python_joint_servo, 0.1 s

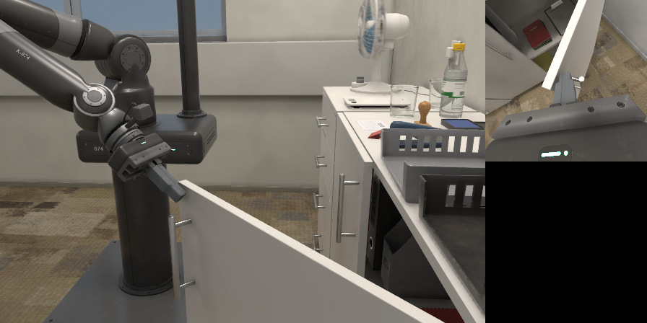R joints 44 66 65 136 -141 13 -120, 470 241 786, 23 72 -66, 95 -30 0, 0. Camera 1176 439 1069, -95 -10 -30, -10 99 -2
arm.servo_j([0.777, 1.154, 1.139, 2.368, -2.461, 0.223, -2.099])
arm.gripper.move(0.000)

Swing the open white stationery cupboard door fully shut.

arm.servo_j([0.698, 1.234, 1.195, 2.422, -2.481, 0.388, -2.053])
